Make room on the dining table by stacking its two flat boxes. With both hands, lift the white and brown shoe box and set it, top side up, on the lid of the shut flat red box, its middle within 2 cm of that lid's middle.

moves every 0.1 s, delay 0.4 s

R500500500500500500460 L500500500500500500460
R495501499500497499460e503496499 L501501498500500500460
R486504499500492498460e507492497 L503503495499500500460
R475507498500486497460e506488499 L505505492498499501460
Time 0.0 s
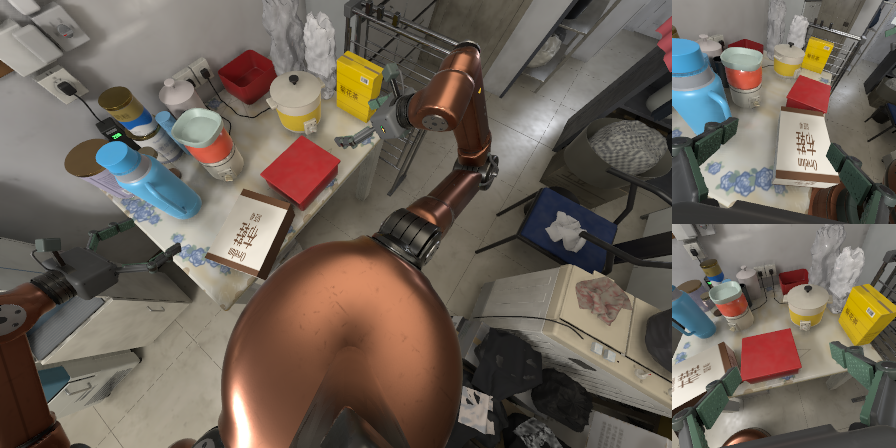C569 R510619365446567552563490577138e600642341 L381638291533558574590504457138e367642166

R467511497500482497460e500489503 L507507489497499501460
R462512497500479496465 L508509487496499501465
R460514498500477496500 L509511484495499501500
R459514498500477496500 L510512482494499501500
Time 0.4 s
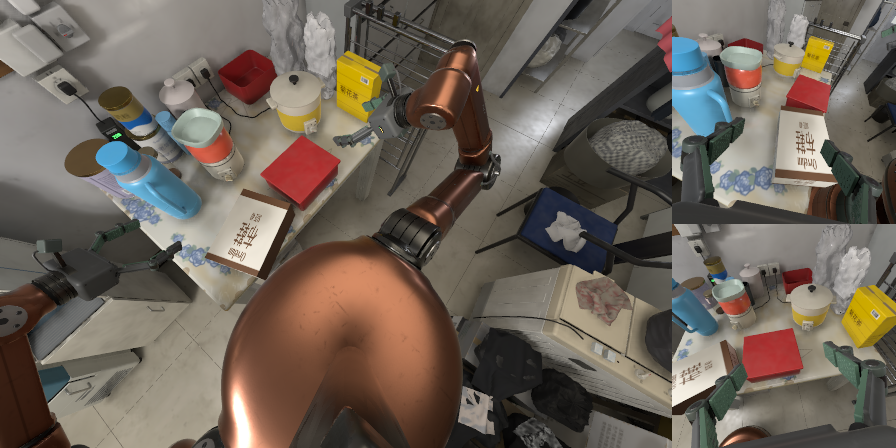C569 R507620365445567549559489580119e601641341 L381638290533559574590504457120e367642166

R460515498500477496500 L511513481494498502500
R460515498500477496500 L511514481494498502500
R460515498500476496500 L511514481495499502500
R460516498500476496500 L510515481494499501500
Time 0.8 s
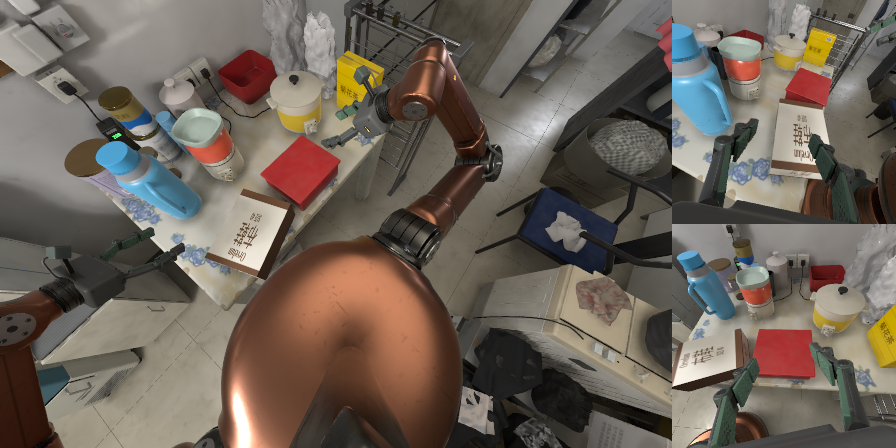C569 R496624364439570537540487591087e600636343 L383641286531562572591504458088e368641162

R460516498500477496500 L510515481494499501500
R461517498500477496500 L510516481494499501500
R461517498500477496500 L510517482494499502500
R462518498500477497500 L509517482494498502500
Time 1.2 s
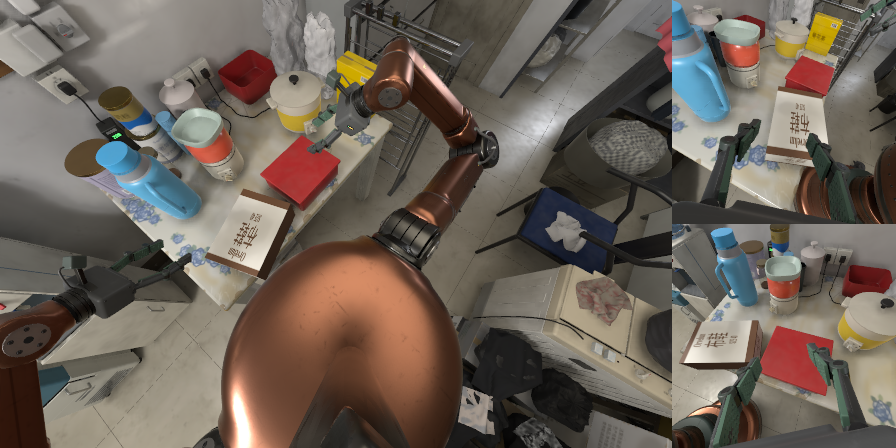C569 R481630364435574517510486598080e595632349 L388646279528568568592503460080e369639156

R462518498500477497500 L509517483494498502500
R463519499500477497500 L509518483494498501500
R463520499500477496500 L509519484495499501500
R463521499500477496500 L509519485495499501500
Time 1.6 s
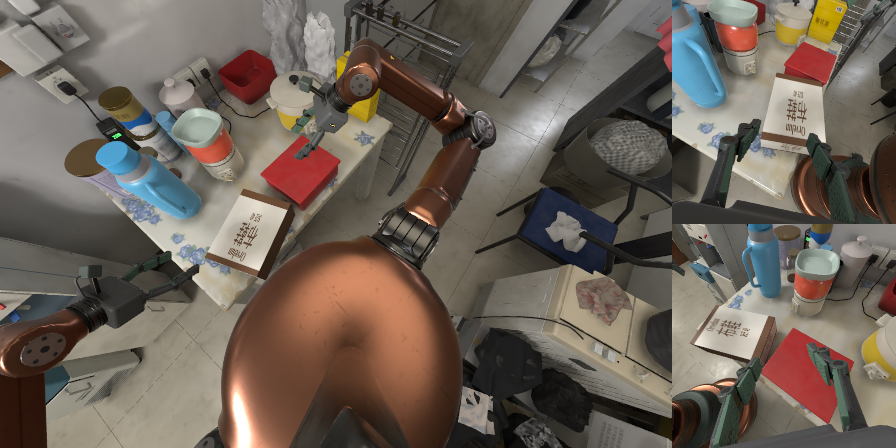C569 R468636363438578500483487598080e588623356 L391652273525573564592502461080e370637151

R463521498500477496500 L509520486494499501500
R464522497500477496500 L509521487494499502500
R465523497500477496500 L508521488494499502500
R466525496500477496500 L508522489495498502500
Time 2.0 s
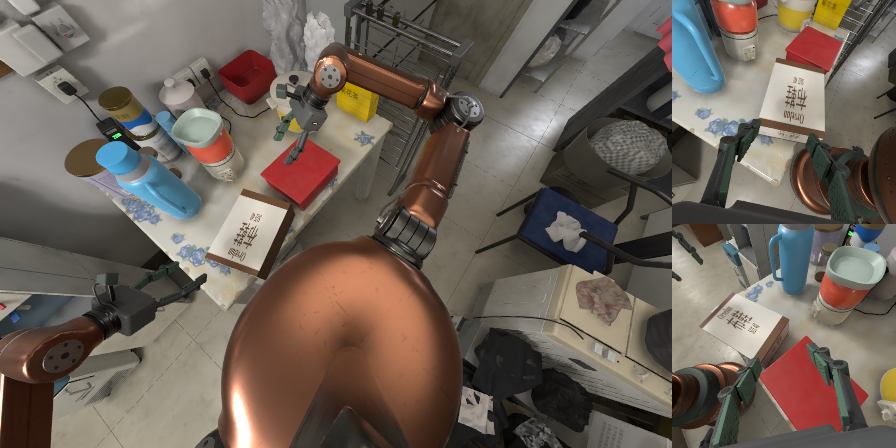C569 R457641363443581485460488591080e577616364 L393657268522577560593501463080e371636147

R467526495500477496500 L507521491495498501500
R469527495501478496500 L506521493495498501500
R470529495501478496500 L505518496495499501500
R473530494501478496500 L505516497496499501500
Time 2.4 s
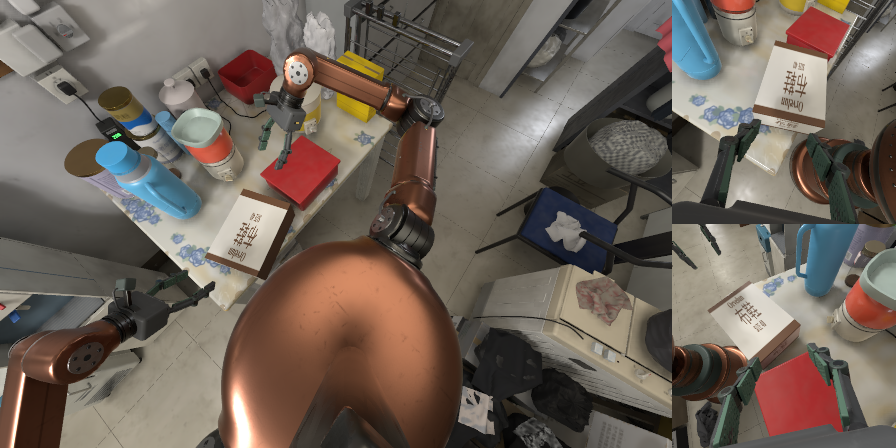C569 R443650362455583469434492575080e557624372 L397665263520582554594501465080e373635144

R475531494501479496500 L504514499497500501500
R481528494501481496500 L503512499497500501500
R486523494501485497500 L502509500
R493515496500491498500 L501505500
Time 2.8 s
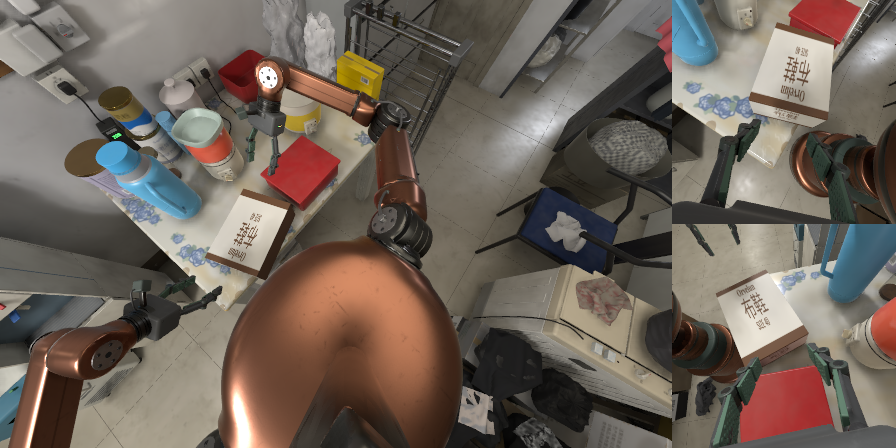C569 R433660361469585458416496554080e537631374 L399672261517585550594500467080e373636144

hold
R500502499500499500500 L501501500500499500500
hold
hold
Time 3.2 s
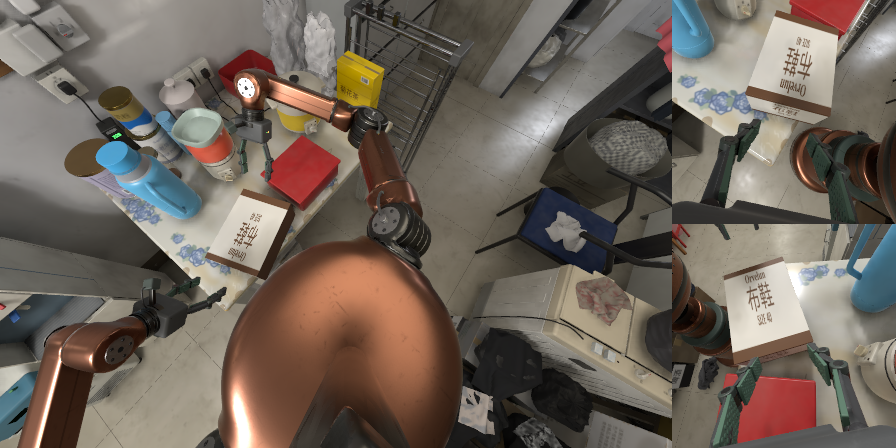C569 R426669359482586453406500535080e521634374 L400676261517586547594500467080e373637146

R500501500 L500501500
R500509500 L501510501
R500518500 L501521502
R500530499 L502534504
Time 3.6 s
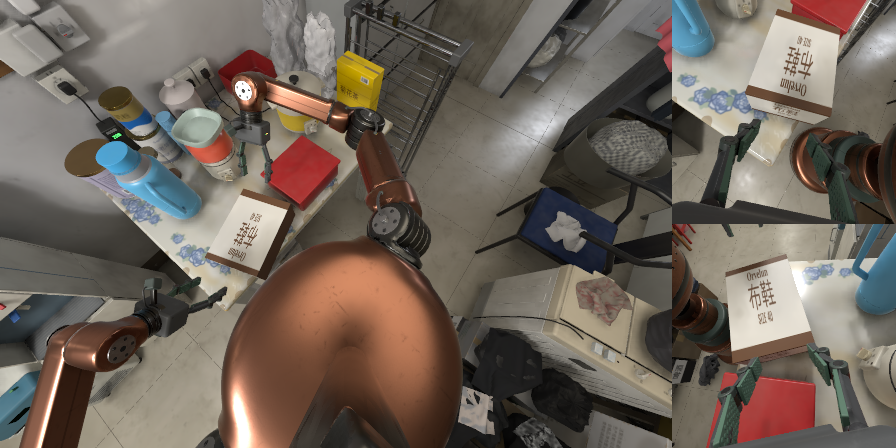C569 R426670358484586452405500532080e519635373 L400676261516586548595500468080e372637146

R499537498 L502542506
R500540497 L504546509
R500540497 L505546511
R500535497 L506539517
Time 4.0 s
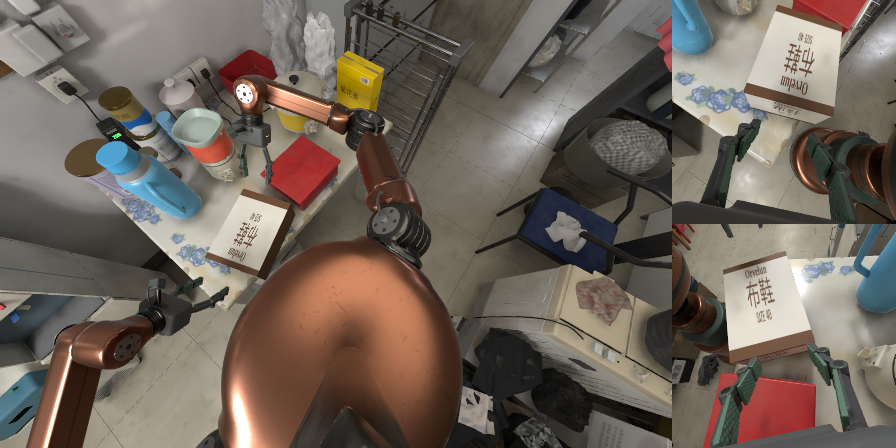C569 R426672358484587453405500533080e519636373 L400679261516586548595500468080e373639146

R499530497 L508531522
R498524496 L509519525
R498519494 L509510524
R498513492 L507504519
